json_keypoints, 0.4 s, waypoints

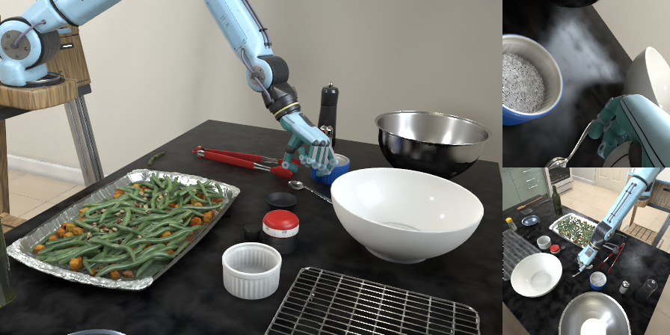R 959 -36 41, -1 -22 -98, 100 -1 0, 25, tips 16 19 107, 16 74 108, 6 44 75, -10 40 66, -21 39 59. Camera 1200 -964 448, -34 86 -38, 92 38 3
{"arm": {"points": [959.4, -9.0, 157.6, 936.3, -35.5, 40.7, 981.0, -35.8, 40.5], "thumb": [16.3, 19.1, 106.7], "index": [16.5, 73.7, 107.6], "middle": [6.1, 43.8, 74.7], "ring": [-10.0, 40.2, 66.0], "little": [-21.1, 38.7, 59.3]}}

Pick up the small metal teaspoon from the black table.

{"arm": {"points": [985.2, -21.7, 161.6, 968.8, -51.5, 45.3, 997.5, -35.1, 41.8], "thumb": [16.9, 24.4, 106.5], "index": [17.2, 65.6, 106.9], "middle": [6.1, 43.8, 73.7], "ring": [-10.0, 40.2, 65.7], "little": [-20.8, 38.7, 59.3]}}
